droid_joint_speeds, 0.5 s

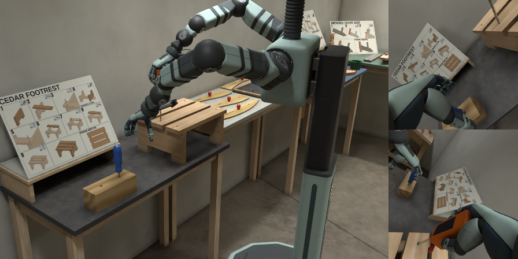R joints 123 5 59 86 35 -6 -36, 550 78 343, 1 6 -100, 79 61 4, 35, tips 6 15 103, 20 61 105, 5 64 105, -10 67 102. L joints 138 62 18 113 25 11 -61, 492 343 218, 1 0 -100, -99 17 -1, 80, tips 12 7 104, 18 -85 105, 4 -86 105, -11 -86 102. Torso joints 806. Base. Camera -244 1577 832, 36 -85 -38, -92 -40 2

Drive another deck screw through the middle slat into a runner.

[-0.01, 0.00, -0.01, 0.00, -0.01, 0.01, 0.00, 0.74, 0.000, 0.000, 0.000, 0.000, 0.000, 0.000, 0.000, 0.000, 0.000, 0.000, 0.000, 0.000, 0.00, 0.00, 0.00, 0.00, 0.00, 0.00, 0.00, 0.01, 0.000, 0.000, 0.000, 0.000, 0.000, 0.000, 0.000, 0.000, 0.000, 0.000, 0.000, 0.000, 0.000, 0.000, 0.000, 0.000]
